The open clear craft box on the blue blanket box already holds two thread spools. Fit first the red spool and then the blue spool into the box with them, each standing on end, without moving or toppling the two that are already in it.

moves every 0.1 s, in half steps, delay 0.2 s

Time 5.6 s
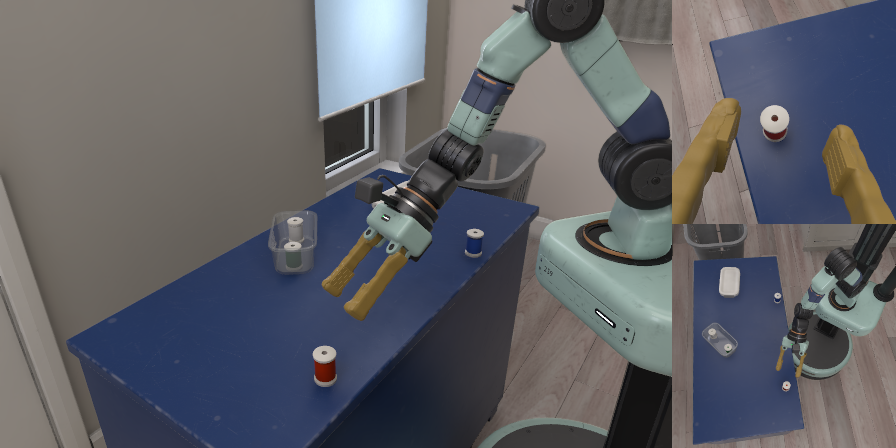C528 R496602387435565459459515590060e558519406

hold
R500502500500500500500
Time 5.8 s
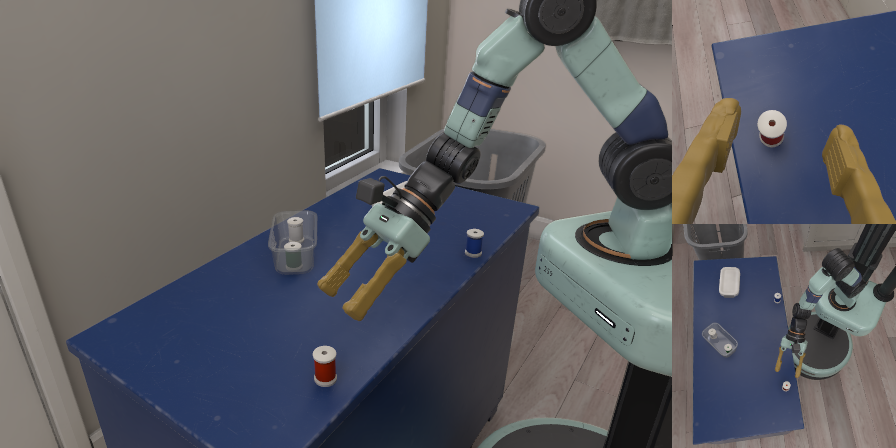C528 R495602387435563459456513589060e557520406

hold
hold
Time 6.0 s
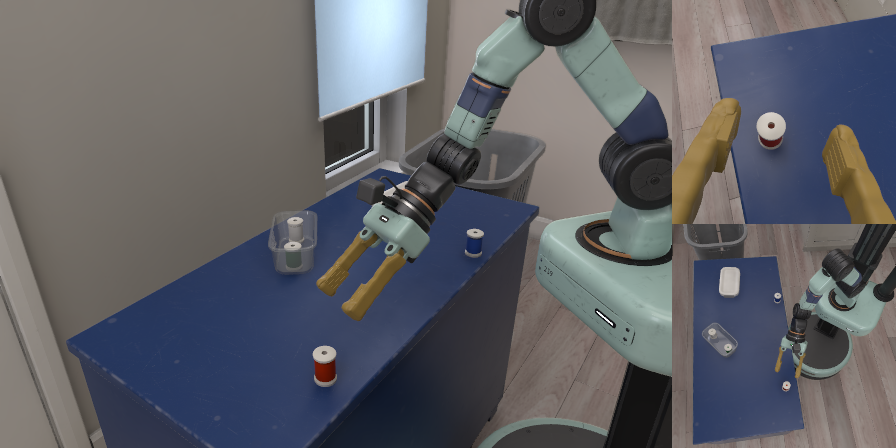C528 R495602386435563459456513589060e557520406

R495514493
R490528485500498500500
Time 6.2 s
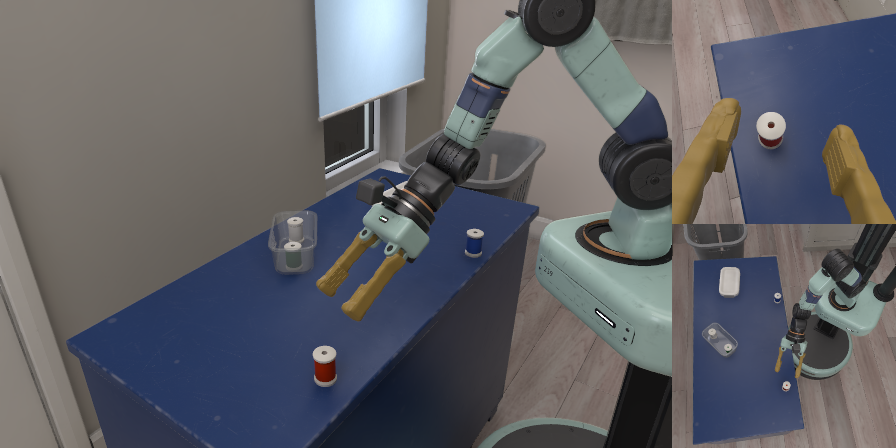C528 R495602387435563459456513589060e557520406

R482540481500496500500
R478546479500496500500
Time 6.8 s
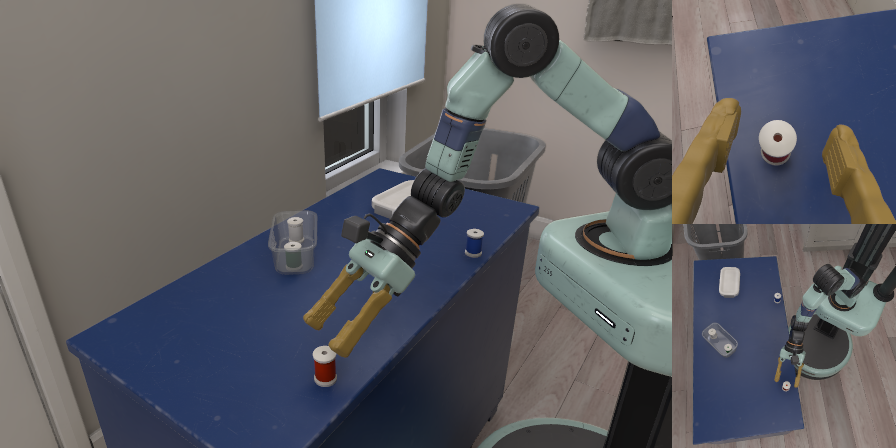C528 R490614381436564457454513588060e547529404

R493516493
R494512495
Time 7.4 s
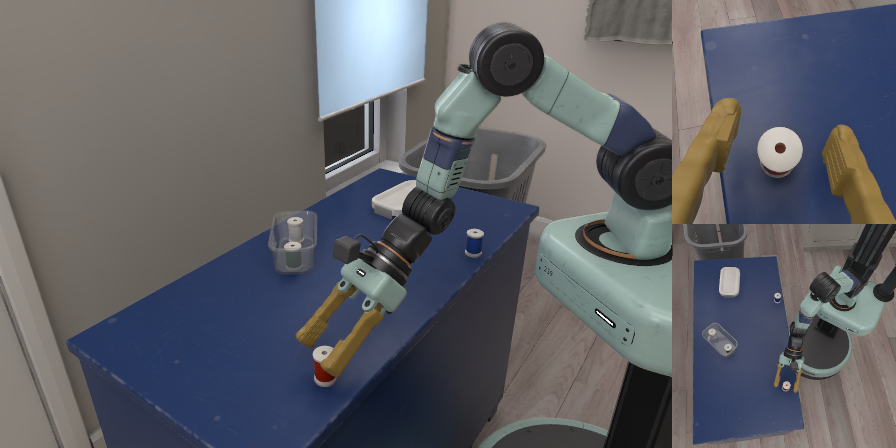C528 R488618380436564457454513588060e544532403

R500500500500500500467
hold
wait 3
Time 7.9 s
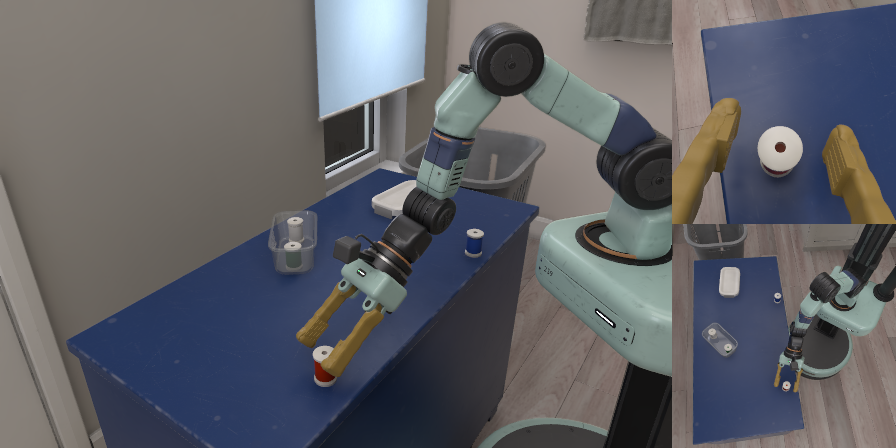C528 R488618380436564457454513588060e544532403

hold
hold
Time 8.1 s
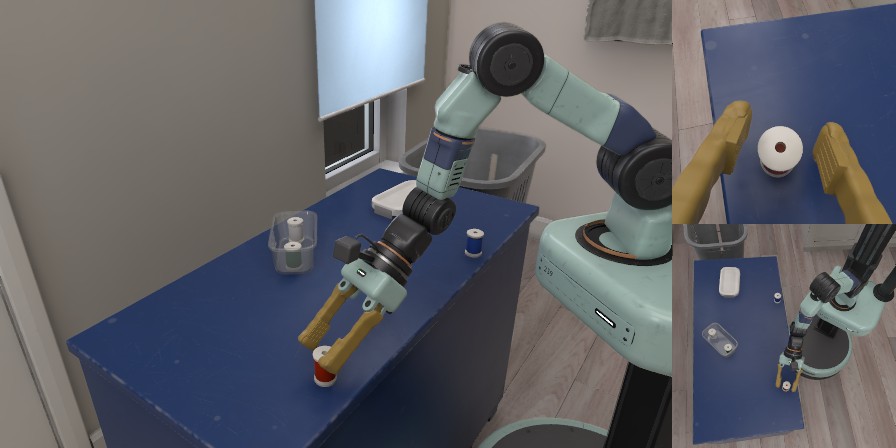C528 R488618380436564457454513588033e544532403

hold
R501484502
R500466507500502500500
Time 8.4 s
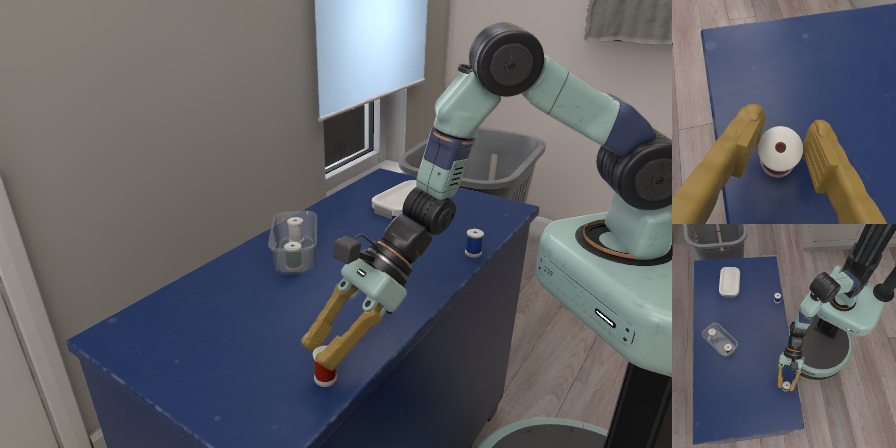C528 R488618380436564457454513588029e544532403

R500450532500506500500
R498442557498512501500
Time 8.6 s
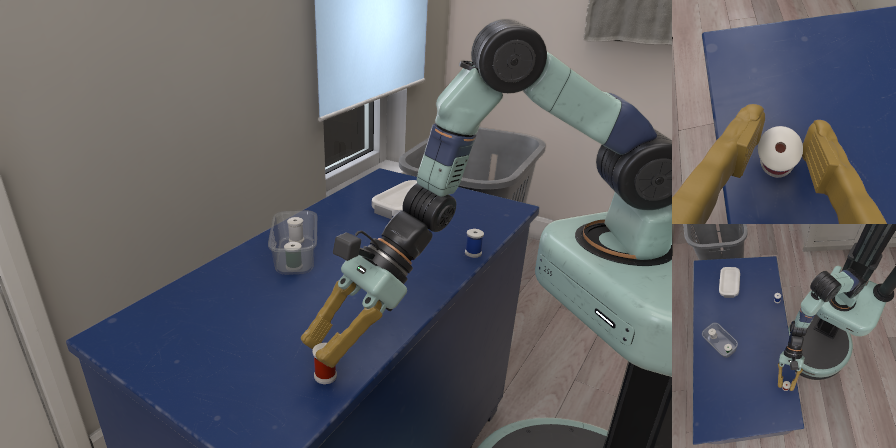C528 R488614380436564457454513588029e546530404

R498446584498518501500
R499458603500522500500
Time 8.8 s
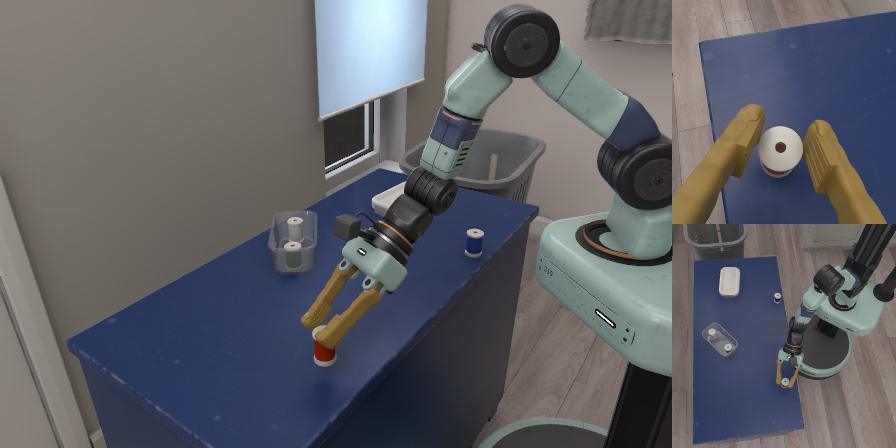C528 R488610384435564459456513589029e548528404

R498472613500526500500
R496480617500528500500
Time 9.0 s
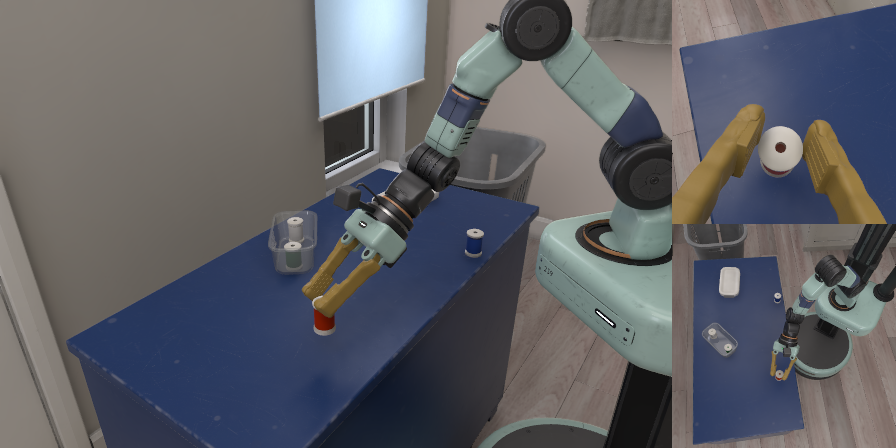C528 R488603396431564464464513592029e554523410

R497486619500528500500
R497490619502528499500
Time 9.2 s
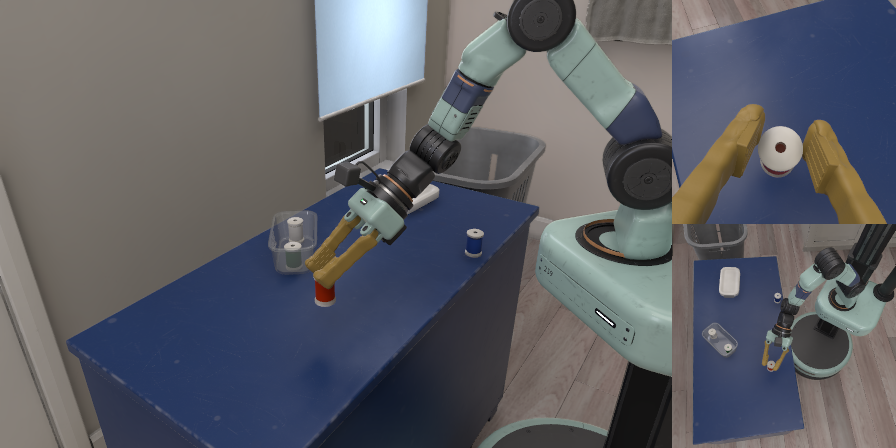C528 R488602405429563469471514595029e556522412

R497494619502528499500
R499496618503526501500
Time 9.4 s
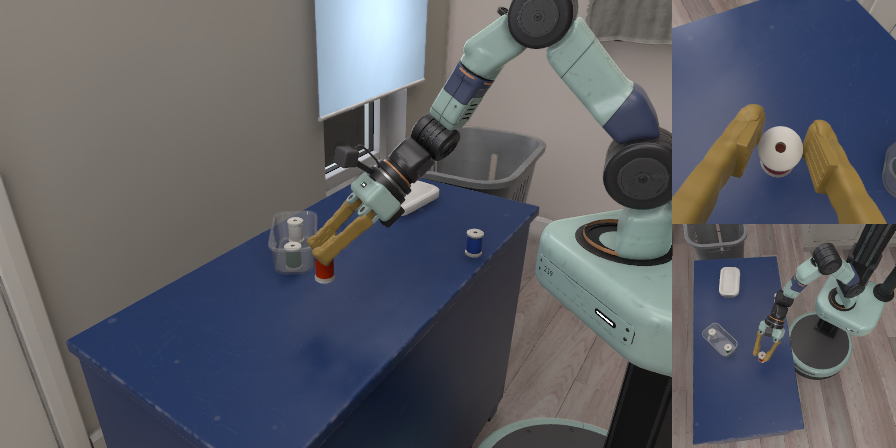C528 R488600421426564478483514598029e558522418

R500498612501522502500
R500498598500518500500
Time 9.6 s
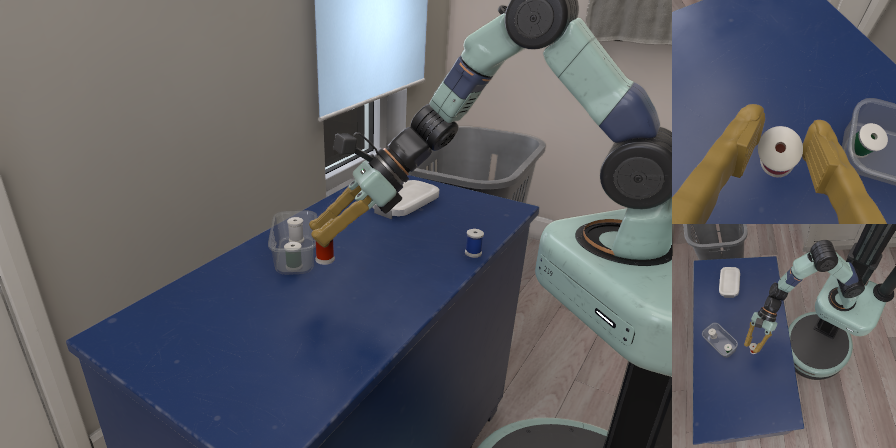C528 R488600433424564485491513599029e559524422

R500500573500514500500
R500500549
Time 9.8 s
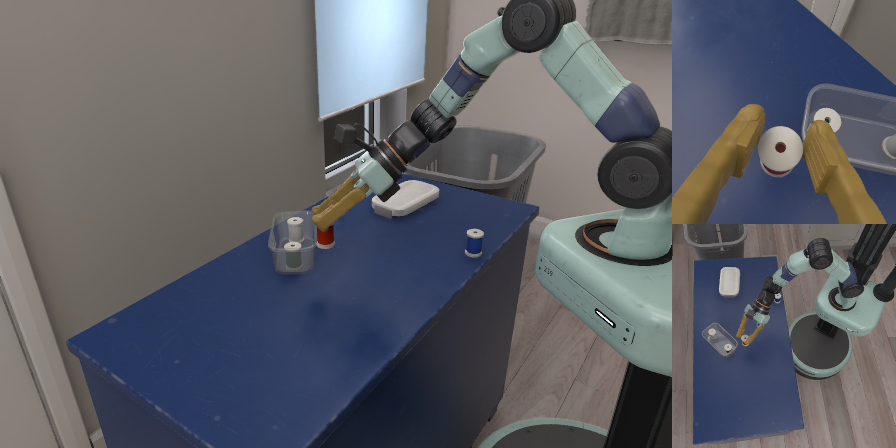C528 R488599443424564489497514599029e560526426

R498500526503504501500
R498500508
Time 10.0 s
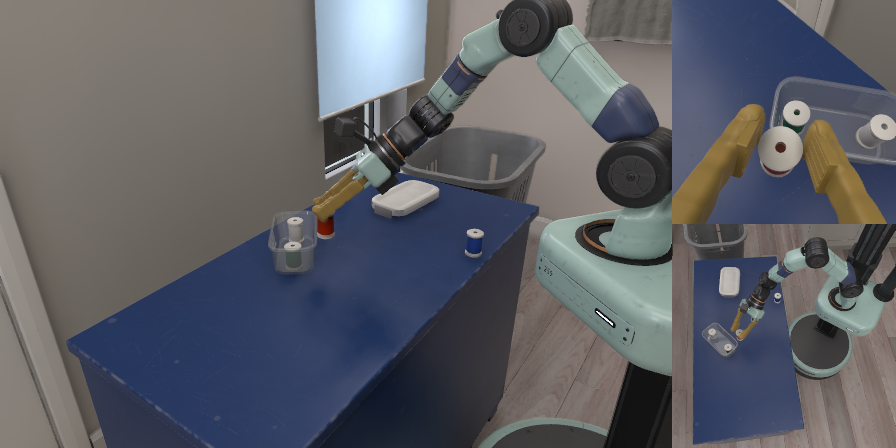C528 R488599449423564491500514599029e560527428

hold
hold
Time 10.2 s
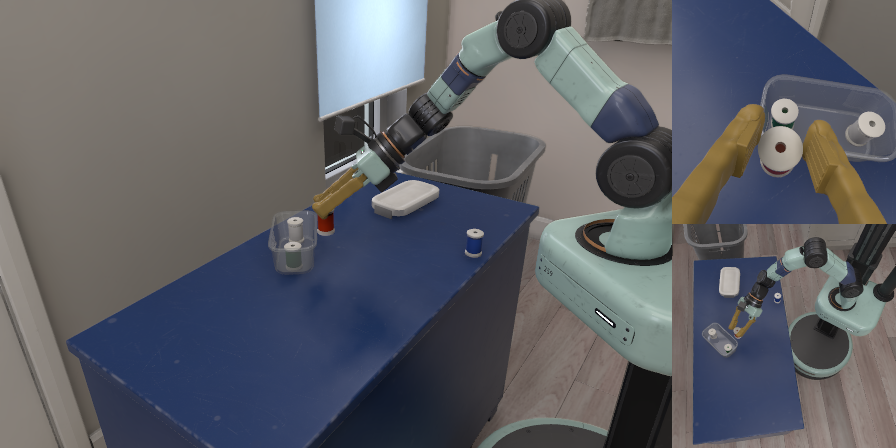C528 R488600450423564492501513599029e560527428

R486500507
R470500516
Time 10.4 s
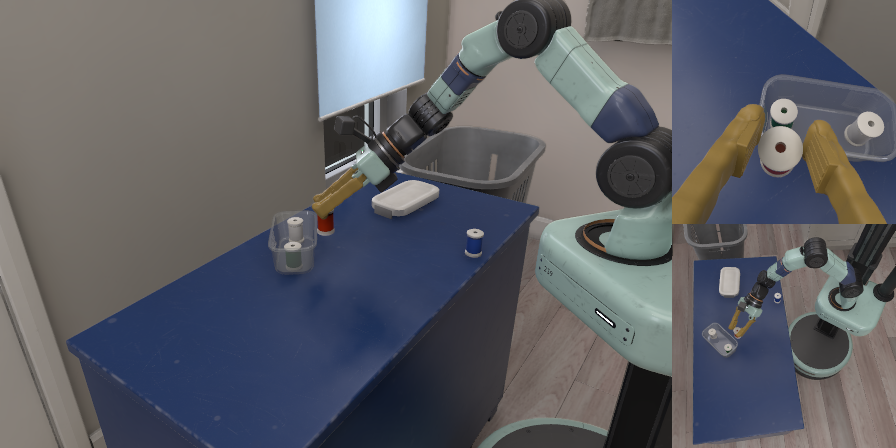C528 R488600450423564493501513599029e560527428

R452500526500502500500
R442500533
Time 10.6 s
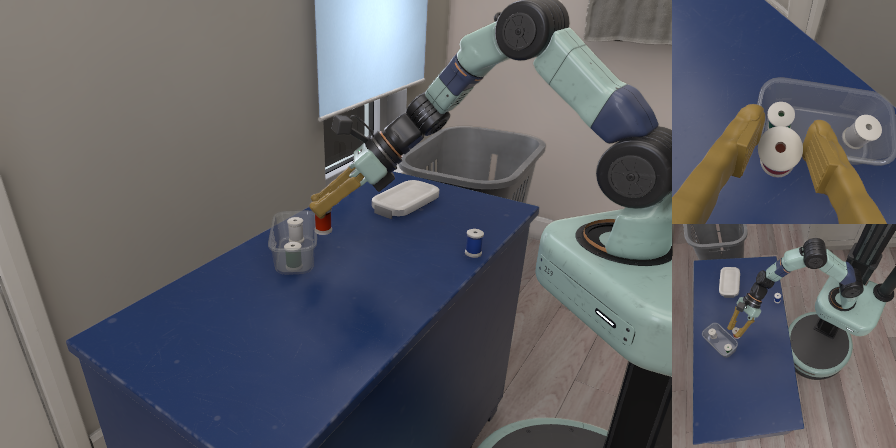C528 R485600451423564493501513599029e558529429

R444502534
R448502531
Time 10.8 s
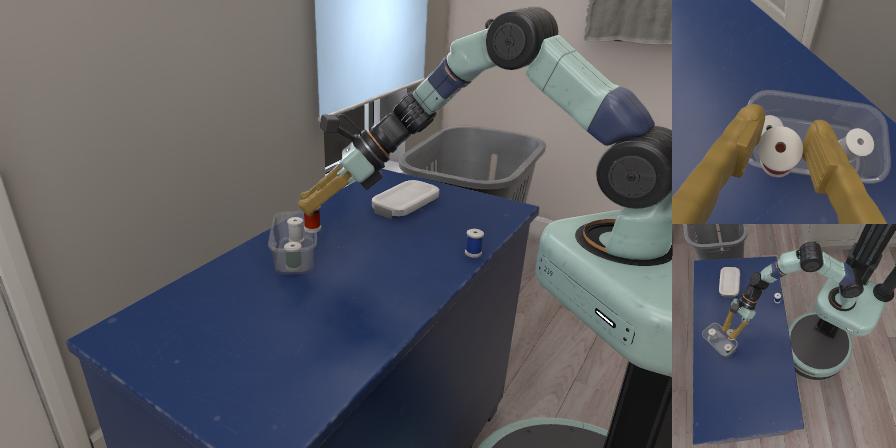C528 R480600454423564493502513599029e557531429

R458504524
R471508518500502500500
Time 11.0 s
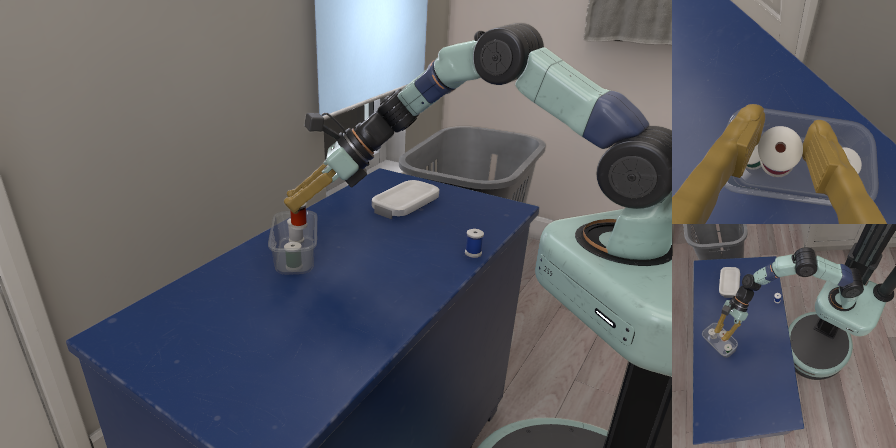C528 R473600458423564493502513599029e552539432

R484516511
R492522506
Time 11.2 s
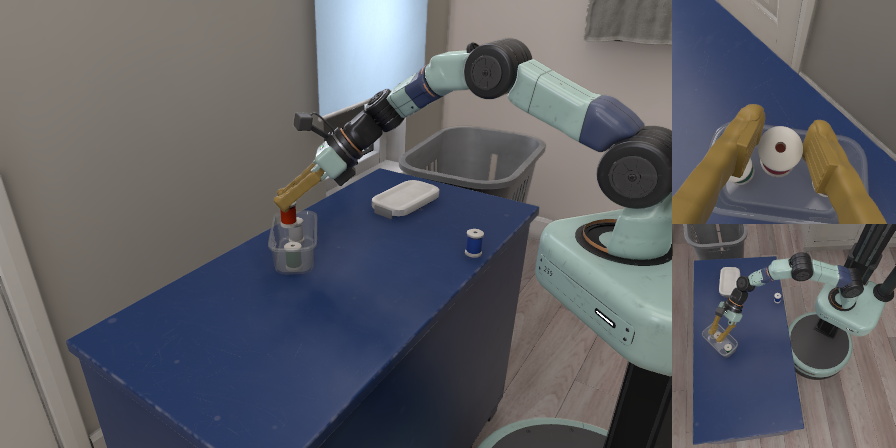C528 R470601460424564493502513599029e550543433

R497526502
R498526501
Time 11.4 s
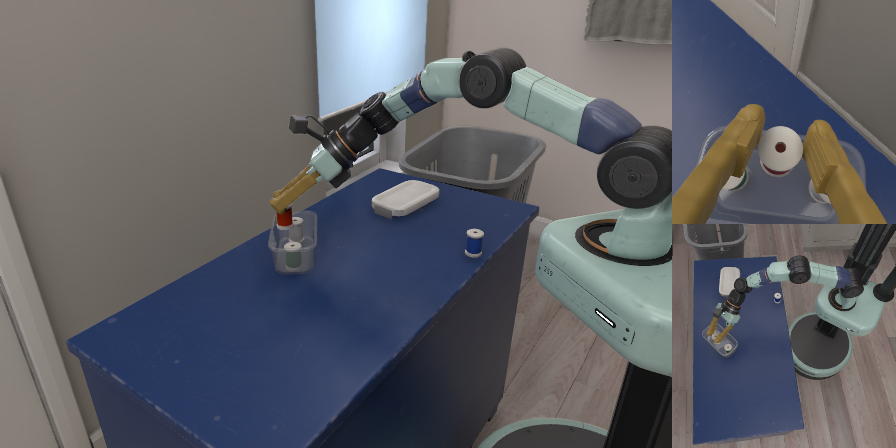C528 R469603460424564493502513599029e550544433

R500528500
R500530500
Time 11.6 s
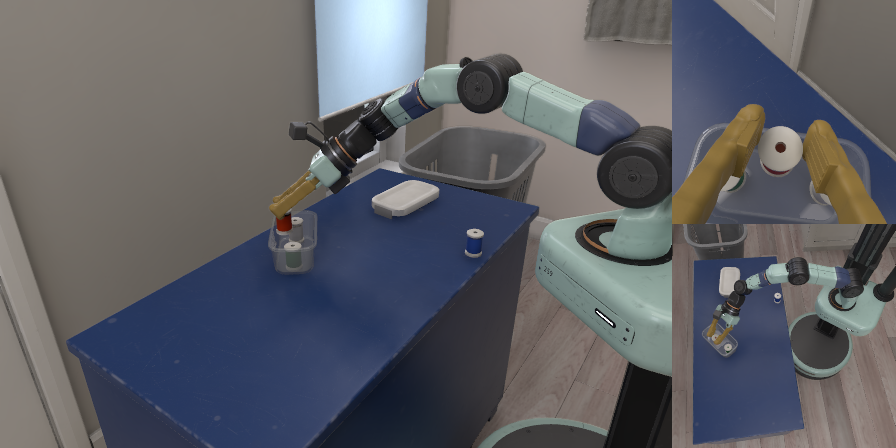C528 R469605460423564494502513599029e549546434

R500532500
R500532500
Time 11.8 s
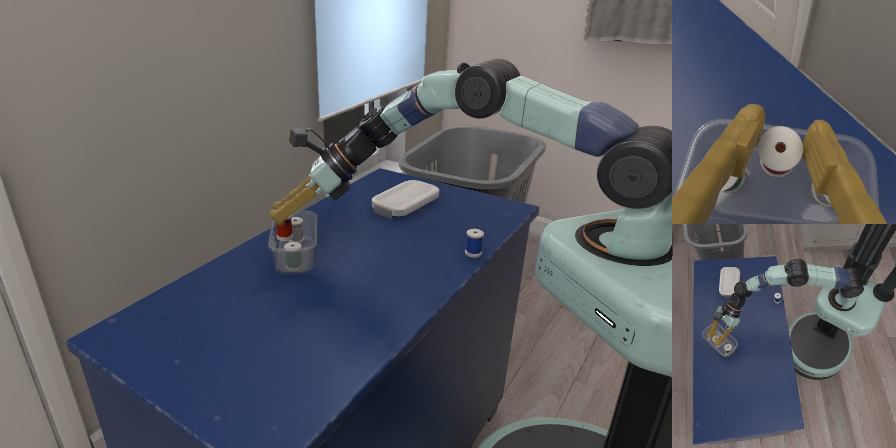C528 R469609460423564494502513599029e549549434

R500530500
R500524500
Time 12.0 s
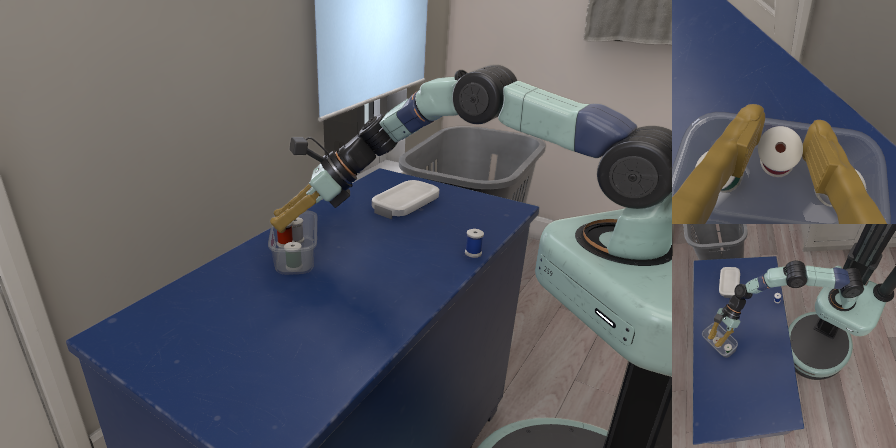C528 R469612460423564494503513599029e548550434

R500516500
R500510500
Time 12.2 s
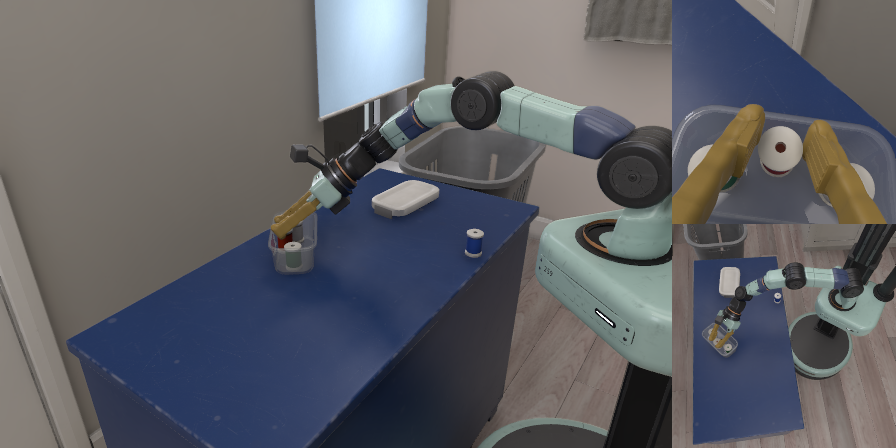C528 R469616460423564494503513599029e548553435

hold
hold
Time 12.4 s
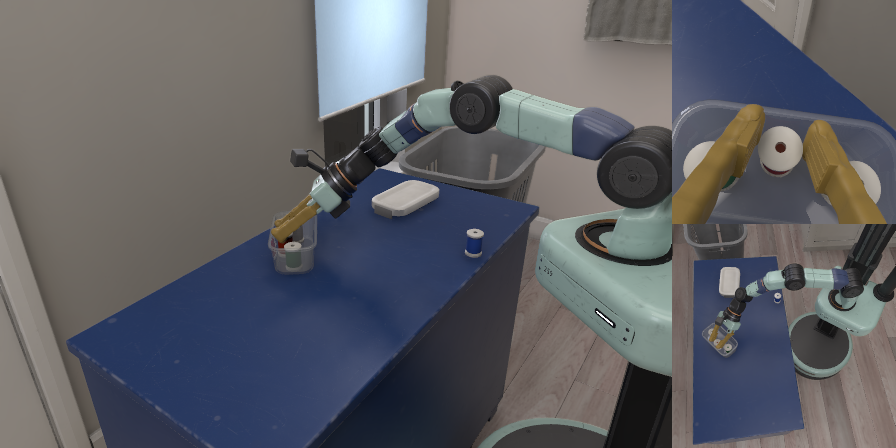C528 R469616460423564494503513599029e548554435

hold
R500500500500500500503
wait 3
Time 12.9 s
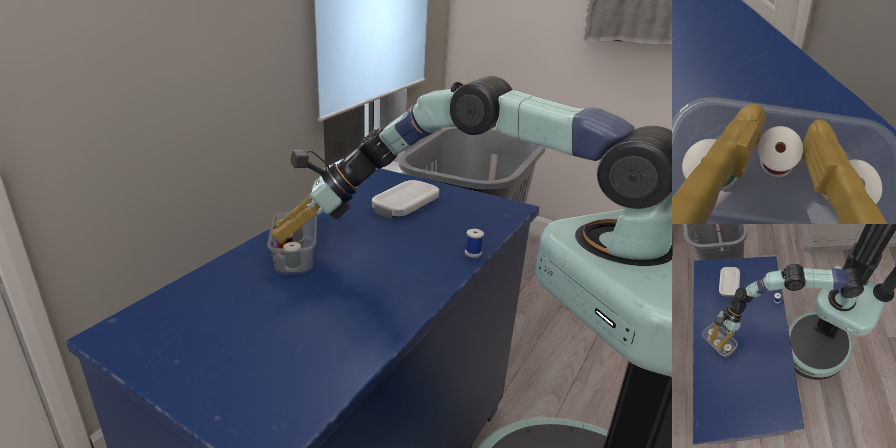C528 R469617460423564494503513599029e548554435

hold
hold
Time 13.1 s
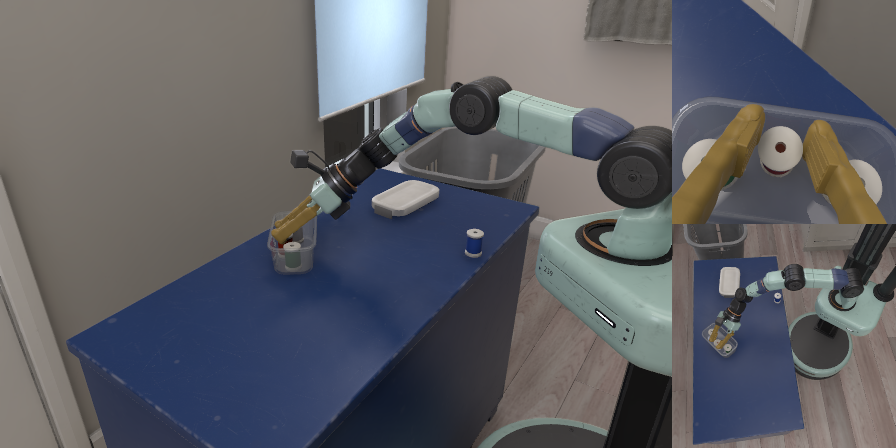C528 R469617460423564494503513599032e548554435

hold
R500492500
R500482500
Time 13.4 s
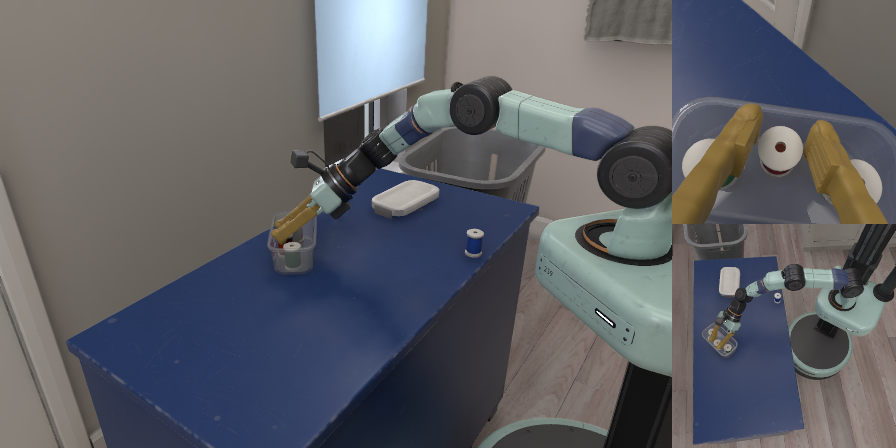C528 R469617460423564494503513599032e548554435

R502470499
R507464500
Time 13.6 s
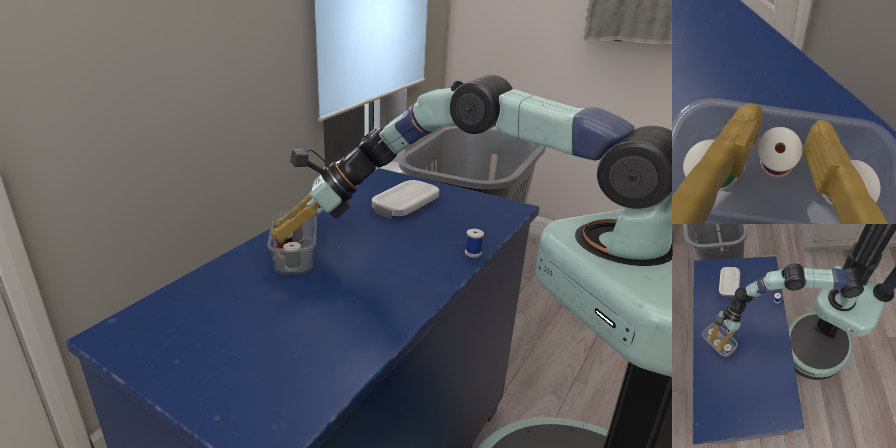C528 R469615460423564494503513599032e548553435

R526460499
R550460499501502497500
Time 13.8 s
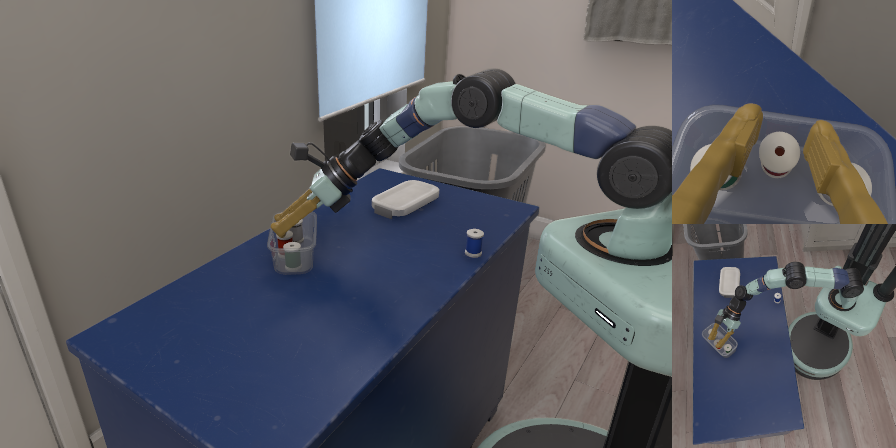C528 R469611460423564494503513599032e549550435

R580466496503504493500
R601474495505504489500
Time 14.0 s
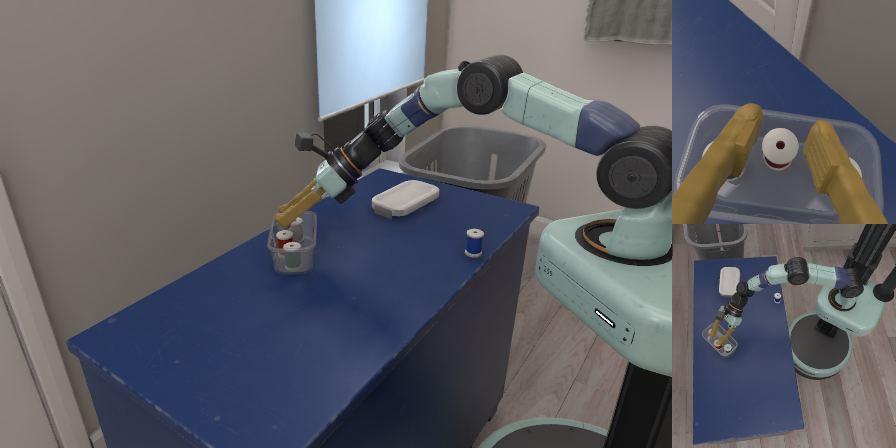C528 R474607460424564495503513599032e551543434

R613482494505506487500
R617490494504508485500
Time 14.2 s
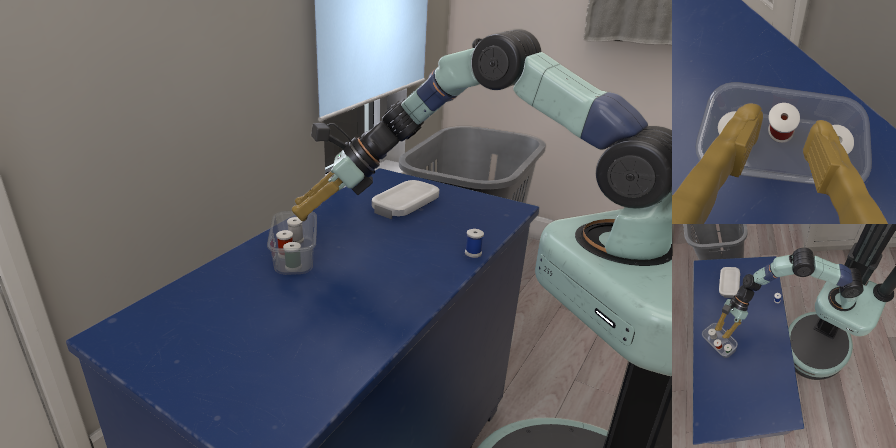C528 R484604460426567497506511599032e557534432

R617494494505508482500
R617496494505508482500
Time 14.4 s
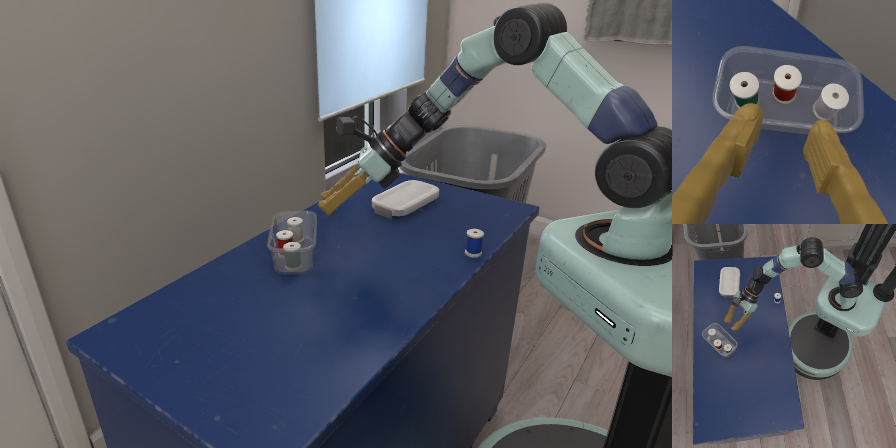C528 R494603459428569500508509599032e560530431

R617500494505508482500
R619502495505508479500
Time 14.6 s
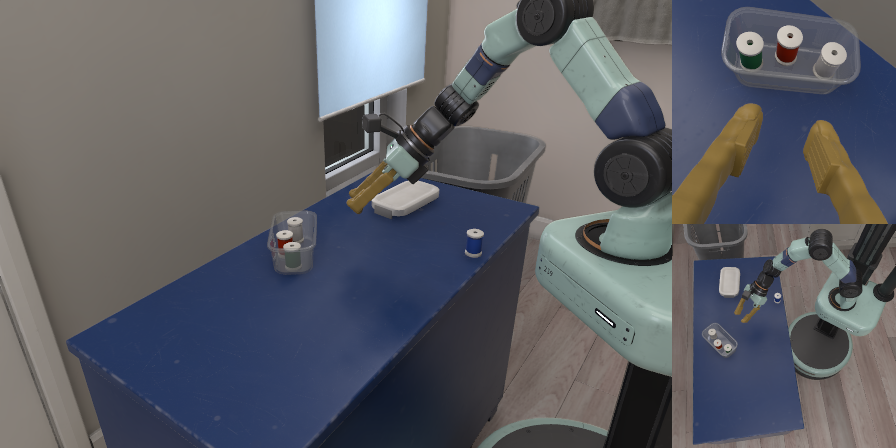C528 R509602459433574504513506599032e569521427

R619504495505508479500
R619506495506508481500
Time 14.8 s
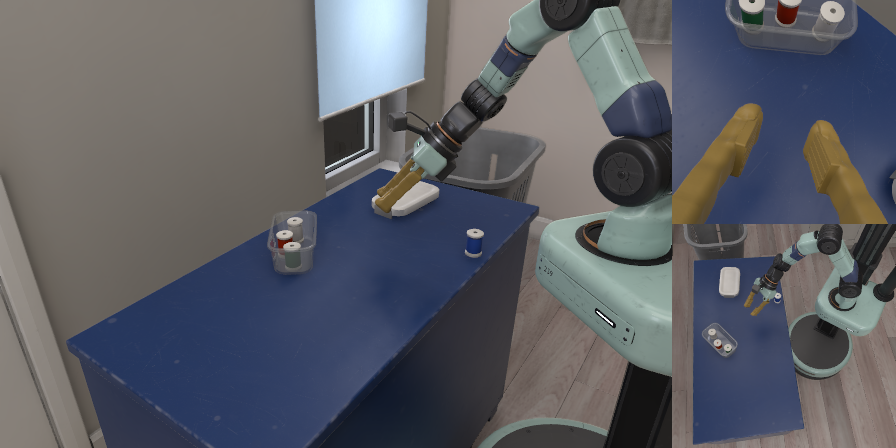C528 R518601458436577507515504599032e572519426

R617506494505508482500
R617508494505506482500
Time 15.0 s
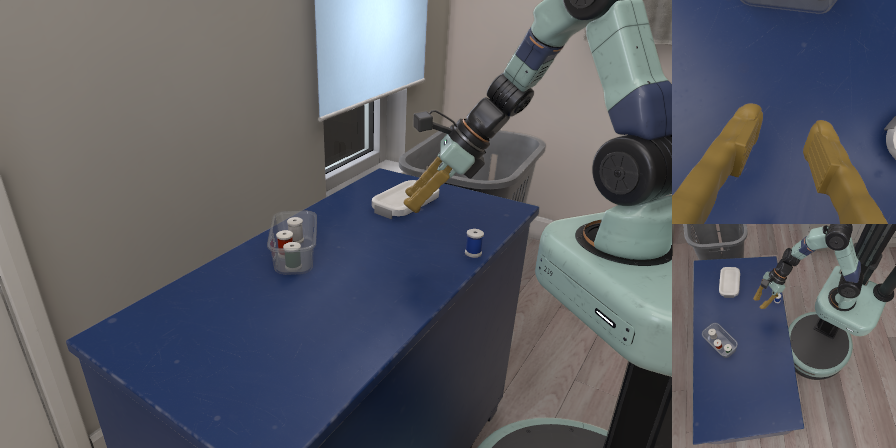C528 R530601458441580511518500598032e577516423

R610508494504506485500
R597510496502506489500
